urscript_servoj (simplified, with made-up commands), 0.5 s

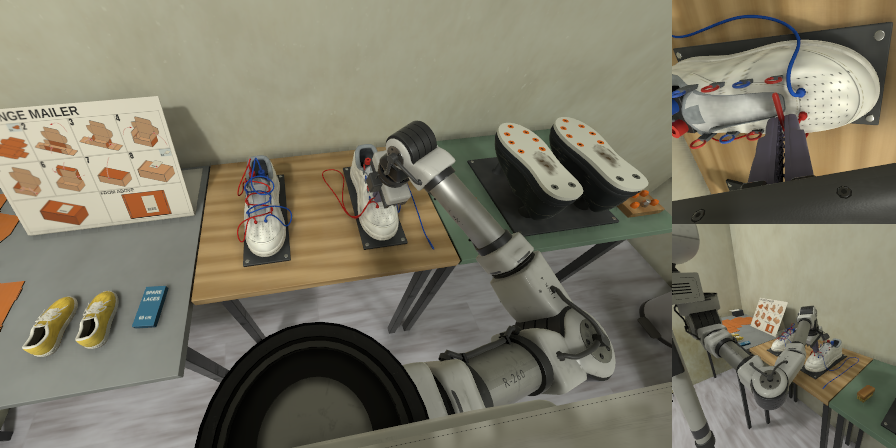R joints 87 70 -78 121 -110 90 112, 683 -190 107, 36 4 -93, -93 -10 -36, 4. Torso joints 616. Base. Head -9 54. Camera 243 -12 618, 59 -10 -80, -16 -99 0
servoj([1.5247, 1.2231, -1.3695, 2.1196, -1.9227, 1.5774, 1.9603])
rq_move(246)
set_torso([0.616])
set_base([0.000, 0.000, 0.0000])
set_head([-0.1639, 0.9345])

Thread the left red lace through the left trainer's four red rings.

servoj([1.5180, 1.1913, -1.3408, 2.0076, -1.8012, 1.5647, 1.8878])
rq_move(254)
set_base([0.000, 0.000, -0.0005])
